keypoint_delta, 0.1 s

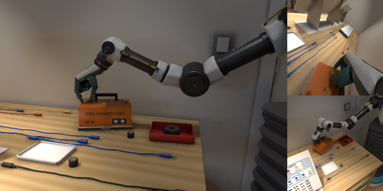R -214 211 801, 0 100 0, -100 0 6, 10, tips 14 30 124, 16 65 125, 7 45 63, -10 43 56, -22 42 51. Base. Camera 1138, 1 23 97, 100 -3 0

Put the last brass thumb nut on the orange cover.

R499500500488499491513499508t502515496i502486496m500500500r500500500l501500500 B500500500
